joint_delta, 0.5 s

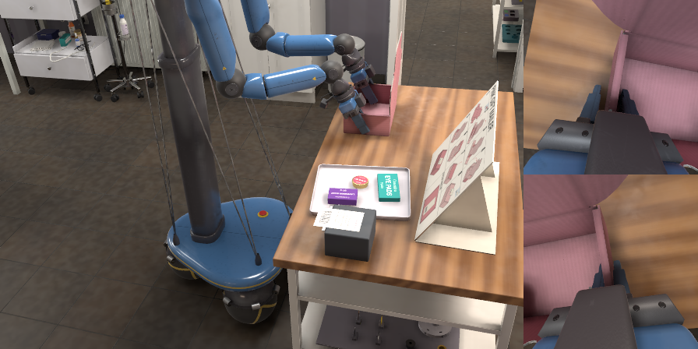R joints -21 4 93 -12 -69 23, 546 -84 24, 49 -1 -87, -2 -100 0, 13. L joints -12 2 96 -6 -69 11, 549 140 24, 49 -1 -87, -2 -100 0, 36. Torso joints 762. Base. Camera 739 -1763 990, -27 79 -56, 96 27 -8

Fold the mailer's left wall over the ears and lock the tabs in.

R501497501501506501523 L500495500498513502500 B500500500
